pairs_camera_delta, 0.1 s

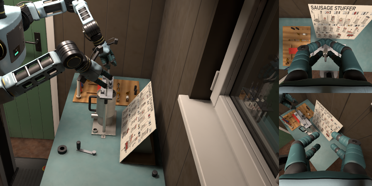R -142 -52 1001, 34 30 89, 78 43 -44, 28, tips 19 -22 131, 19 22 131, -19 22 131, -19 -23 131. L -148 -150 1374, 38 73 57, 5 60 -80, 0, tips 19 6 130, 19 -7 130, -19 -13 131, -19 12 131. Base. Camera 1870, 13 -81 -57

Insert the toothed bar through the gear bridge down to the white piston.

R: position x=+0 y=+0 z=+0 rotation rx=+0.0 ry=+0.0 rz=-0.1 grip=+1 index index_x=+0 index_y=+0 index_z=+0 middle middle_x=+0 middle_y=+1 middle_z=+0 ring ring_x=+0 ring_y=+0 ring_z=+0 | L: position x=-3 y=+16 z=+11 grip=+1 thumb thumb_x=+0 thumb_y=-1 thumb_z=+0 index index_x=+0 index_y=+3 index_z=-2 middle middle_x=+0 middle_y=+16 middle_z=-8 ring ring_x=+0 ring_y=-16 ring_z=-8 | base forward=+0 left=+0 turn_left=+0.0
